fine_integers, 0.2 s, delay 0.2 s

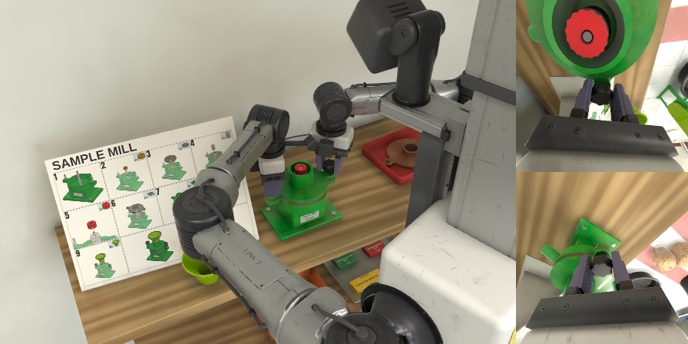R 503 -256 133, 0 0 -100, -91 -41 0, 31. L 554 -108 132, 0 0 -100, -81 59 0, 31. Base. Camera -194 603 1026, 57 -52 -64, -70 -72 -5
50299,-25602,13303,-26348,17088,-29,3125,55395,-10815,13204,-14210,28008,-17,3131,0,0,0

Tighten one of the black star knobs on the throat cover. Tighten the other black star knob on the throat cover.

50299,-25620,13306,-26370,17058,-24,4625,55386,-10844,13211,-14241,27992,-11,4631,5,-7,3
